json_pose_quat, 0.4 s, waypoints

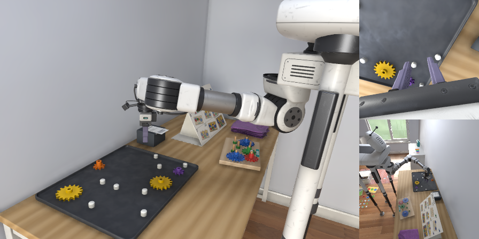R 754 50 133, 0 0 -100, 70 -71 0, 36. Base. Camera 59 761 553, 56 -77 -32, -80 -60 5
{"arm": {"position": [0.754, 0.050, 0.133], "rotation": [0.002, -0.926, -0.378, 0.000], "gripper": 0.036}, "base": [0.000, 0.000, 0.000]}

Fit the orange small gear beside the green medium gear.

{"arm": {"position": [0.847, 0.166, 0.123], "rotation": [0.004, -0.985, -0.170, 0.000]}}
